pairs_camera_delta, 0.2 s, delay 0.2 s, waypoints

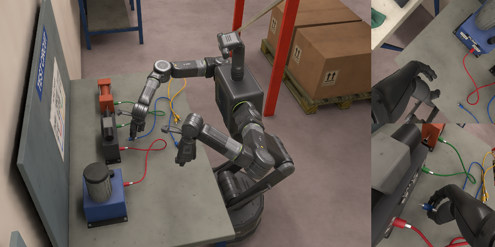R -274 73 1935, -16 91 39, -12 -40 91, 12, tips 15 31 124, 24 59 125, 6 57 125, -10 43 56, -22 42 51. L -29 126 1573, -19 9 98, 3 -99 10, 31, tips 14 -24 125, 23 -70 126, 7 -70 126, -10 -40 66, -22 -39 60. Base. Camera 2264, 1 -74 -67

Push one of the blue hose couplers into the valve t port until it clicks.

R: position x=-27 y=+6 z=-2 rotation rx=-0.1 ry=-0.1 rz=+0.2 grip=-12 thumb thumb_x=+4 thumb_y=+20 thumb_z=-7 index index_x=-2 index_y=-11 index_z=-3 middle middle_x=-1 middle_y=-9 middle_z=-5 ring ring_x=+0 ring_y=+0 ring_z=+0 little little_x=+1 little_y=-1 little_z=+1 | L: position x=+1 y=+0 z=+0 thumb thumb_x=+0 thumb_y=+1 thumb_z=+0 index index_x=+0 index_y=+0 index_z=+0 middle middle_x=+0 middle_y=+0 middle_z=+0 ring ring_x=+0 ring_y=+0 ring_z=+0 little little_x=+0 little_y=+0 little_z=+0 | base forward=+0 left=+0 turn_left=+0.0
